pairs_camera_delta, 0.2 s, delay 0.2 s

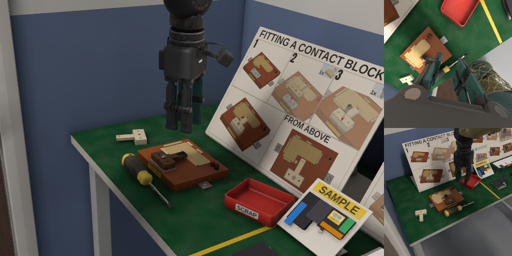R -15 -20 923, -3 91 42, -41 37 -84, 34. Base. Camera 529, 4 -91 -42

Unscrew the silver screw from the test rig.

position x=-26 y=+14 z=+62 rotation rx=-0.6 ry=+22.9 rz=+10.3 | base forward=+0 left=+0 turn_left=+0.0
